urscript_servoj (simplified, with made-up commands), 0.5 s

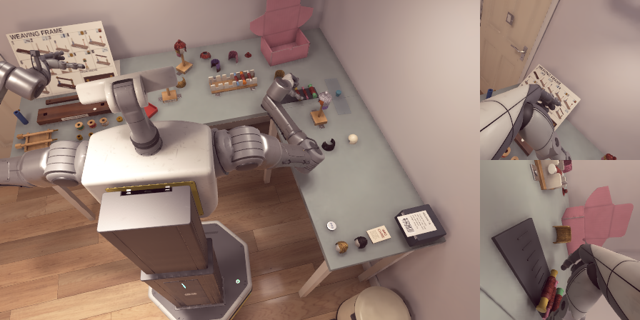R joints 15 44 -22 89 -9 -61 15, 659 -559 838, 10 -72 -68, 99 9 5, 62, tips 10 -2 134, 16 105 136, 7 47 80, -11 44 71. L joints 8 74 22 132 -122 71 -62, 542 339 1198, 66 -62 -43, -63 -76 14, 104, tips 9 10 133, 25 -112 135, 6 -113 135, -11 -113 131. Torso joints 741. Base. Camera -411 -188 1954, 53 -4 -85, -9 -100 -1
right: servoj([0.2694, 0.7594, -0.3860, 1.5554, -0.1581, -1.0719, 0.2618])
right: rq_move(102)
right: set_thumb([0.010, -0.002, 0.134])
right: set_index([0.016, 0.105, 0.136])
right: set_middle([0.007, 0.047, 0.080])
right: set_ring([-0.011, 0.044, 0.071])
left: servoj([0.1452, 1.2889, 0.3834, 2.3015, -2.1300, 1.2352, -1.0900])
left: rq_move(0)
left: set_thumb([0.009, 0.010, 0.133])
left: set_index([0.025, -0.112, 0.135])
left: set_middle([0.006, -0.113, 0.135])
left: set_ring([-0.011, -0.113, 0.131])
set_torso([0.741])
set_base([0.000, 0.000, 0.0000])

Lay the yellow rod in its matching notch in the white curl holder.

right: servoj([0.2643, 0.7507, -0.4100, 1.5041, -0.1869, -1.0236, 0.3021])
right: rq_move(168)
right: set_thumb([0.011, 0.007, 0.134])
right: set_index([0.016, 0.096, 0.136])
right: set_middle([0.007, 0.047, 0.079])
left: servoj([0.1449, 1.2883, 0.3827, 2.3019, -2.1310, 1.2348, -1.0899])
set_base([0.000, 0.000, 0.0001])
